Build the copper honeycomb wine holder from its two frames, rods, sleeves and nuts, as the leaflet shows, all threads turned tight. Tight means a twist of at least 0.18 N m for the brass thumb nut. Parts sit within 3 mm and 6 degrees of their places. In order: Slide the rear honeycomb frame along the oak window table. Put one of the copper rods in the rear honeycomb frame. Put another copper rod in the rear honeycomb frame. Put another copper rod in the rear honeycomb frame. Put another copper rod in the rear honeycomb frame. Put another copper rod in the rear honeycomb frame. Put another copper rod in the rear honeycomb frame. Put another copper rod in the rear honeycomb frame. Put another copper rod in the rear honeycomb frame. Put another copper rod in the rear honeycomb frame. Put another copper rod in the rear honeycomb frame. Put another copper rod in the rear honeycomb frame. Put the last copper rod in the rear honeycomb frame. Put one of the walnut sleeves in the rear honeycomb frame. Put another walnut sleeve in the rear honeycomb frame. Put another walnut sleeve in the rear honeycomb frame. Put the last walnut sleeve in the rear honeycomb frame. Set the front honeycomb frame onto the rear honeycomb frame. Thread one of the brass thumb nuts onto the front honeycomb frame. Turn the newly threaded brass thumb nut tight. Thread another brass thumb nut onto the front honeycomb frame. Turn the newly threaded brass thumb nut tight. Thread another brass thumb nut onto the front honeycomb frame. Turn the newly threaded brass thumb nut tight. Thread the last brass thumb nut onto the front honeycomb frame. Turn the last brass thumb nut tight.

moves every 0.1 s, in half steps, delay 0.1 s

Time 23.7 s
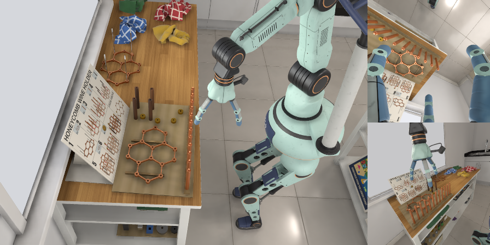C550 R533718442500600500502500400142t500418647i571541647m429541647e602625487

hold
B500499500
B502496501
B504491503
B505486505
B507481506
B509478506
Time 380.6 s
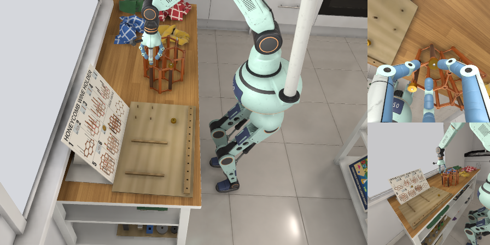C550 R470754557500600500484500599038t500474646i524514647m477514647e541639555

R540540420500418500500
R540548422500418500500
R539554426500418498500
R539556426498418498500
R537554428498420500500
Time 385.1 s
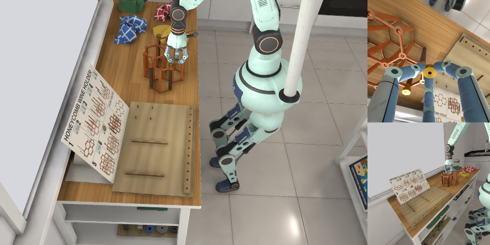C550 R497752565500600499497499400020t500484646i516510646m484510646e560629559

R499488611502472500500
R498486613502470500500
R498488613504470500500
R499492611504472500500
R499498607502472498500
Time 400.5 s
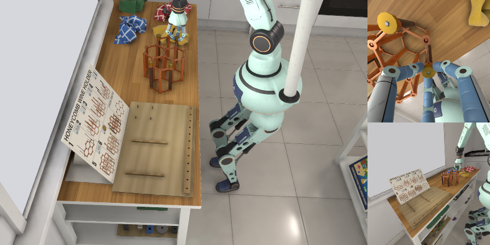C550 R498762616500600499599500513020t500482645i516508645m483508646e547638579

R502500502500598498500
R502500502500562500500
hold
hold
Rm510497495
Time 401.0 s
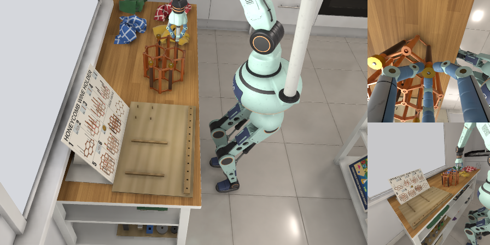C550 R498762616500600499590500457020t500482645i515508645m483508646e547638579

Rt500505498i493497497m508497497
R500498502500496500500t500502499i498499499m503499499
R500498502500490500500t500499500i501500500m499500500
R502500502500478500500t500497500i502501500m498501500
R502500500500462500500i502501500
R500500500500434500500
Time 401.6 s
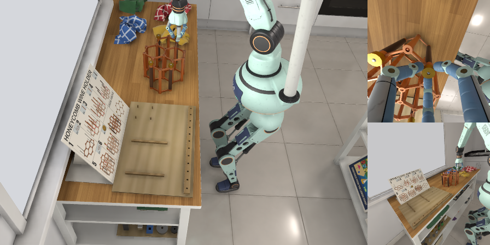C550 R498762616500600499596500473026t500480645i517509645m480509646e547638579

R500500500500408500500
R500500500500396500500t500499500i501501500m499501500
R500500500500394502500t500498501i502501501
R500500500500394502500
R500500500500394500500t500498501i502501501m499501501
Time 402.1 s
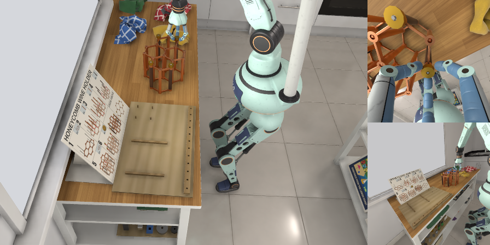C550 R498762616500600499578501562029t500477646i519511646m480510646e547638579

R500500500500394500500m499501500
R500500500500394500500i501501500m499501500
R500500500500392500500t500499500i501501500m500501500
R500500500500392502500
R500500500500394502500
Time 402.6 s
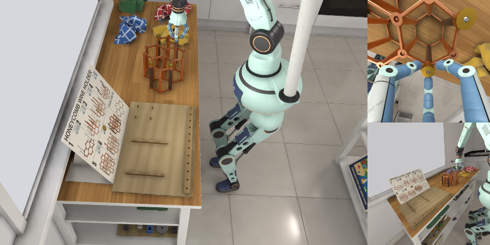C550 R498762616500600500489500599032t500476646i521512646m479512646e547638579

R500500500500396500500
R500500500500394500500
R500500500500394500500
R500500500500394500500
R500500500500394500500
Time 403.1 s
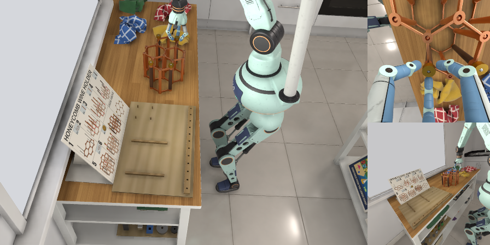C550 R498762616500600500410500545033t500476646i521512646m479512647e547638579

R500500500500392500500
R500500500500394500500
R500500500500394500500
R500500500500392500500
R500500500500394500500
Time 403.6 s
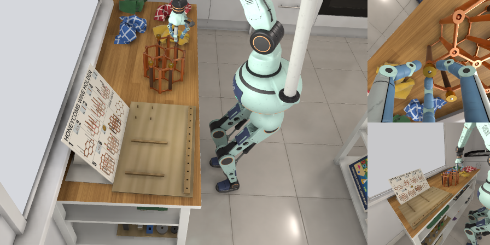C550 R498762616500600500415500448033t500476646i521512646m479512647e547638579

R500500500500392500500
R500500500500394500500
R500500500500396502500
R500500500500396502500
R500500500500392500500
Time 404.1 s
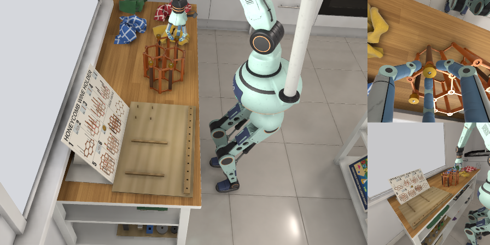C550 R498762616500600500498500400033t500476646i521512646m479512647e547638579

R500500500502392500500
R500500500500400500500
R500500500500438500500
hold
hold
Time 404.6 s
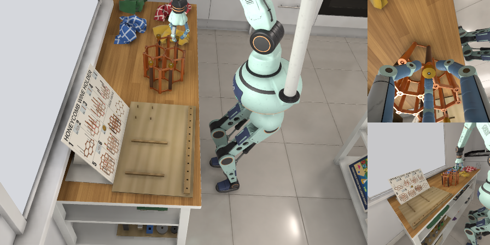C550 R498762616500600500562500421033t500476646i521512646m479512647e547638579

R500500500500500500500
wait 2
R500500500500504500500t500504500i496498500m504498500
R500500498500508500500
R500500498500512500500t500504500i496498500m504498500
R500500500500516500500i499499500m502499500
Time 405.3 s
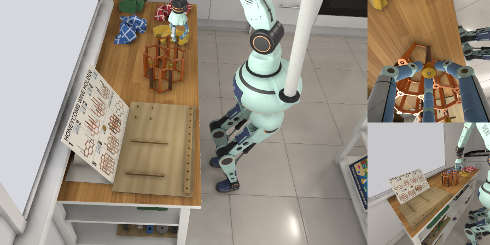C550 R498762616500600500558500418025t500480646i518510646m482510647e547638579

R500500500500526500500t500502499i496498498m505497498
R500500500500542500500t500505498i492495496m509495496
R500500500500570500500t500508496i488493494m512492493
R500500502500594500500t500506497i491495495m510493494
R500500502500602500500t500507497i490495495m510492494
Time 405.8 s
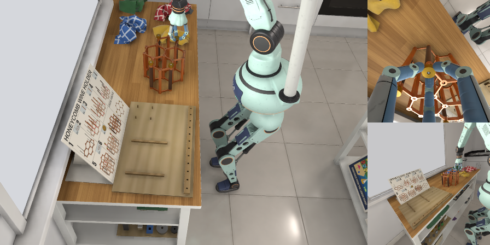C550 R498762616500600500509500400020t500482645i516508645m485511646e547638579

R500500502500606500500
R500498502500606500500
R500498502500604500500
R500500502500604500500
R500500502500606500500
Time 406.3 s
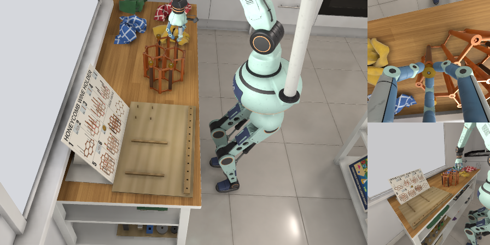C550 R498762616500600500421500438020t500482645i516509645m485511646e547638579

R500498502500606500500
R500498502500606500500
R500500502500606500500
R500500502500604500500i489496495m508491495
R500498502500606500500
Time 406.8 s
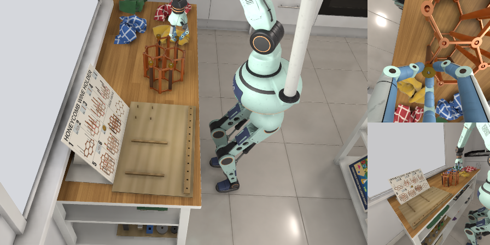C550 R498762616500600500405500533020t500482645i516508645m485510646e547638579

R500498502500606500500
R502500502500606500500
R502500502500604500500
R502498502500604500500
R500498502500606500500
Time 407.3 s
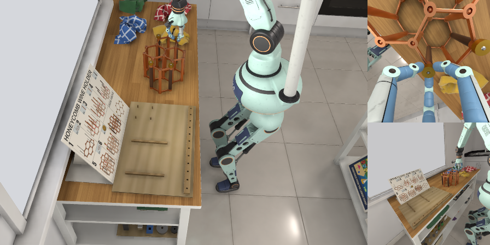C550 R498762616500600500475500597020t500482645i516508645m484509646e547638579

R500500502500606500500
R502500500500604500500
R502498500500604500500
R500498500500604500500
R500500500500606500500
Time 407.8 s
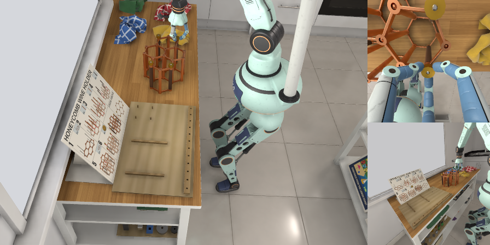C550 R498762616500600499568500573020t500481645i515508645m484509646e547638579

R500500500500606500500
R500498500500606500500
R500498500500606500500
R500500500500604498500
R498500500500596498500i492495496m510494495
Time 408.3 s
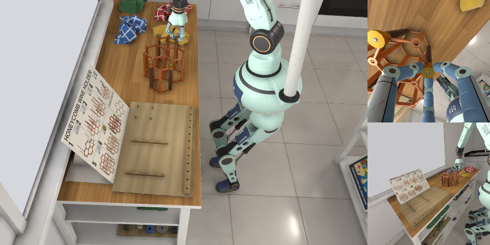C550 R498762616500600500599500484020t500482645i514509645m484509646e547638579

R498498500500562500500
R500498502500524500500
hold
hold
R500500500500494500500t500505498i493496497m507494496
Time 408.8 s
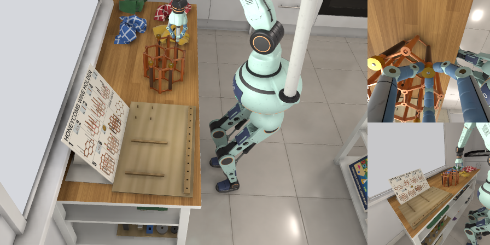C550 R498762616500600500590500456020t500482645i515509645m484510646e547638579

R500500500500488500500t500502499i498499499m503498499
R500498502500478500500t500499500i501500500m499501500
R500500502500464500500t500497500i503501500m498502500
R500500500500434500500t500497500i503501500m498502500
R500500500500408500500
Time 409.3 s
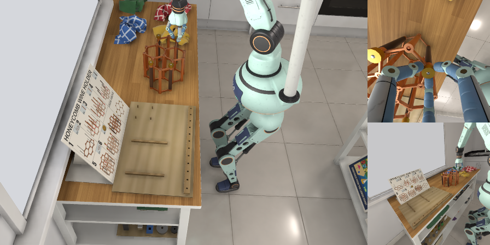C550 R498762616500600500599500487026t500479645i517510645m482511646e547638579

R500500500500396502500i502501500m498501500
R500500500500392502500t500498501i503501501
R500500500500392500500t500498501i503501501
R500500500500394500500t500498501m499500500
R500500500500392500500
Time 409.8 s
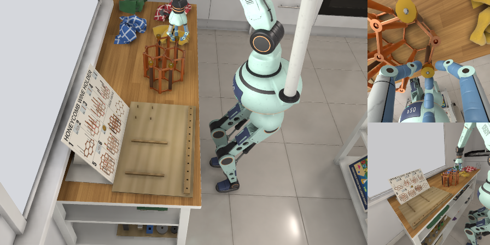C550 R498762616500600500565500576031t500477646i520511646m480512646e547638579

R500500500500394500500t500499500i501501500
R500500500500392500500
R500500500500394500500
R500500500500394500500
R500500500500392500500
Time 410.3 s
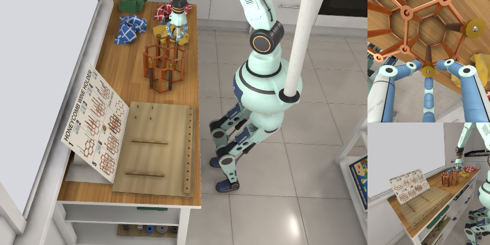C550 R498762616500600500470500595033t500476646i521512646m479512646e547638579

R500500500500392500500
R500500500500394500500
R500500500500394500500
R500500500500394500500
R500500500500392500500
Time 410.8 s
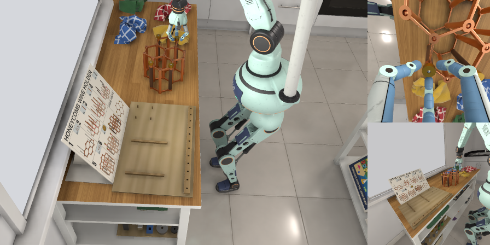C550 R498762616500600500403500525033t500476646i521512646m479512646e547638579

R500500500500394500500
R500500500500392500500
R500500500500394500500
R500500500500392500500
R500500500500394500500
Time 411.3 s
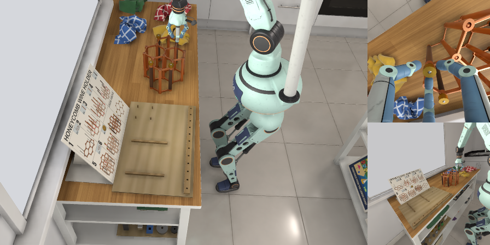C550 R498762616500600500427500432033t500476646i521512646m479512646e547638579

R500500500500392500500
R500500500500394500500
R500500500500394500500
R500500500500394500500
R500500500500394500500
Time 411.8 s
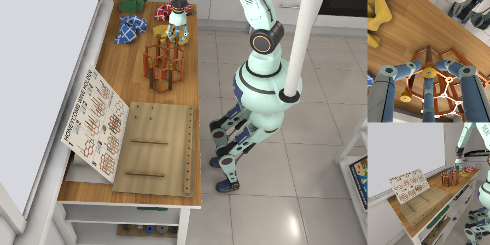C550 R498762616500600500520500402033t500476646i521512646m479512646e547638579

R500500500500400502500
R500500500500436502500
hold
hold
hold
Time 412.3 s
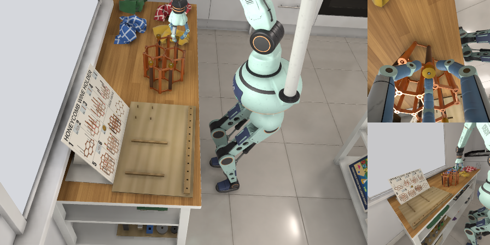C550 R498762616500600500563500422033t500476646i521512646m479512646e547638579

R500500500500504500500t500505500i496498500m504498500
R500500500500508500500
R498500500500512500500i496498500m504498500
R498500500500516500500i498499500m501499500
R500500500500526500500t500503499i496498498m504497498
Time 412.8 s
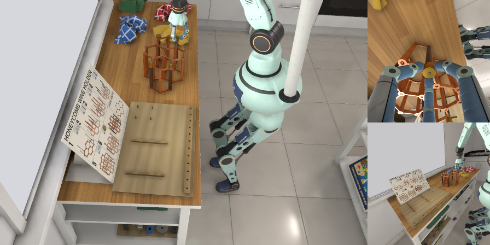C550 R498762616500600500556500417024t500481646i518510647m483511647e547638579

R500500500500544500500t500506497i492495496m508495496
R500500500500570500500t500508496i488493494m511493494
R500500500500592498500
R500498500500602498500i489495495
R498498500500606500500
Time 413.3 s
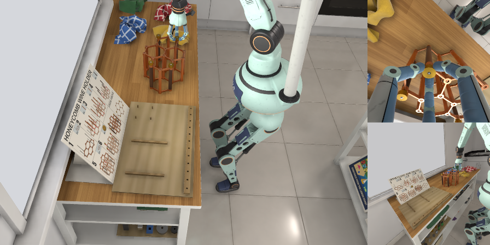C550 R498762616500600500490500401020t500483645i517508646m484510646e547638579

R498498502500606500500i489496495m509493495
R500498502500604500500
R498498502500606500500
R498498502500608500500
R498498502500606500500
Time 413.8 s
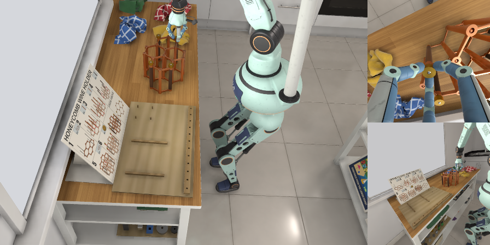C550 R498762616500600500411500455020t500483645i517508646m485510645e547638579

R500498502500606500500
R500498502500606500500
R500498502500604500500
R500498502500606500500
R500498502500606500500
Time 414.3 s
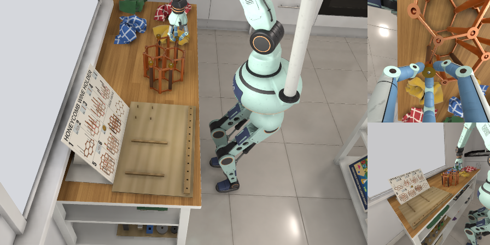C550 R498762616500600500414500551021t500482645i517508646m485510645e547638579

R500498502500606500500i488497494m508493495
R500498502500606500500
R500498502500606500500
R500498502500606500500
R500498502500606500500
